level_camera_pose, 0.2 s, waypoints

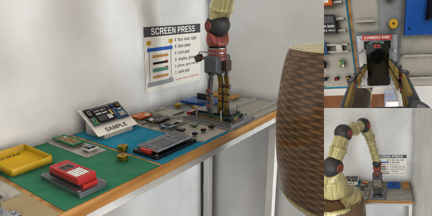R 186 321 1244, 1 100 -1, 66 0 76, 70. Base. Camera 366, -1 25 97, 100 2 0
R547580561501600499566500576070 B500500500

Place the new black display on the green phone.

R547581561501600499566500576063
